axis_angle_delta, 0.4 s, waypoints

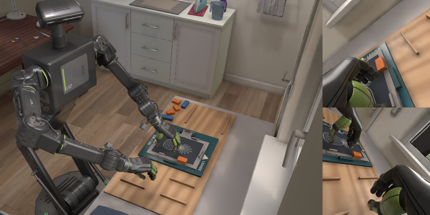R 574 -112 113, 17 25 -95, 53 79 30, 12, tips 15 33 124, 21 60 125, 4 60 125, -12 61 122, -28 62 109. L 536 113 80, 3 1 -100, -96 -26 -3, 57, tips 15 -11 125, 21 -83 126, 3 -83 126, -12 -83 122, -28 -85 109. Base. Camera 1125 -958 1181, -41 70 -58, 84 54 5

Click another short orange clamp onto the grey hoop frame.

right position: 0.0 0.1 0.0; gripper: 1.2; thumb: 0.0 0.0 -0.1; index: 0.0 0.0 0.0; middle: -0.1 0.0 0.0; ring: 0.0 0.0 0.0; little: 0.0 0.0 0.0
left position: -6.0 13.7 0.5; rotation: 0.01 0.06 -1.00 17.3; gripper: 6.4; thumb: 0.0 0.4 0.0; index: 0.0 -0.4 0.0; middle: 0.1 -0.3 0.0; ring: 0.0 -0.4 0.0; little: 0.0 -0.4 0.0
base: 0.0 0.0 0.0
